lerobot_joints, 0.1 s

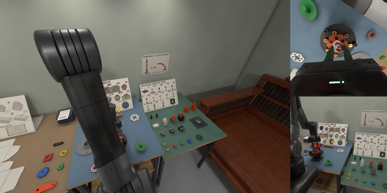R joints -14 26 120 0 33 -16, 375 12 119, 1 1 -100, -50 86 0, 29. Torso joints 482. Base. Camera -86 -29 740, 77 -27 -58, -33 -94 0
{"j1.pos": -14.0, "j2.pos": 26.5, "j3.pos": 119.6, "j4.pos": 0.3, "j5.pos": 33.4, "j6.pos": -16.4, "grip.pos": 26, "t1.pos": 481.8, "forward.pos": 0.0, "left.pos": 0.0, "turn_left.pos": 0.0}

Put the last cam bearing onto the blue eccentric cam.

{"j1.pos": -12.6, "j2.pos": 26.8, "j3.pos": 118.7, "j4.pos": 3.5, "j5.pos": 34.0, "j6.pos": -20.5, "grip.pos": 0, "t1.pos": 481.8, "forward.pos": 0.0, "left.pos": -0.1, "turn_left.pos": 0.0}
